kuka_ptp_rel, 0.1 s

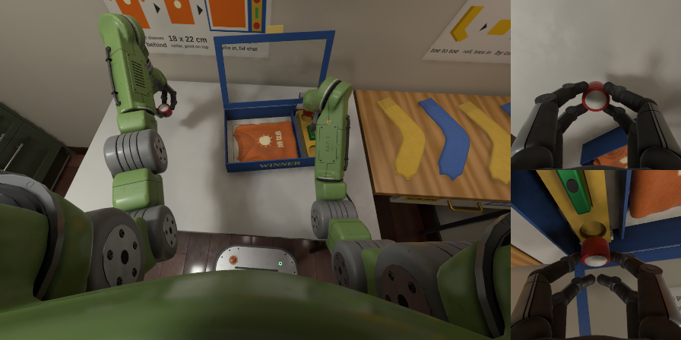R joints -5 10 21 95 145 103 65, 660 -158 102, 65 0 -76, 4 100 4, 36, tips 18 -26 147, 18 26 147, -18 9 142, -18 -9 142. L joints 18 20 62 29 122 145 -104, 585 358 119, 0 0 -100, 88 -47 0, 21, tips 18 18 146, 18 -18 146, -18 -19 146, -18 18 146. Torso joints 652. Base. Camera 96 5 677, 44 3 -90, 7 -100 0

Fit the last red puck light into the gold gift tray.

R: PTP_REL {A1 0.03, A2 -0.12, A3 -0.25, A4 -0.05, A5 0.29, A6 -0.59, A7 0.27}
R: GRIP(21.0)
L: GRIP(6.2)
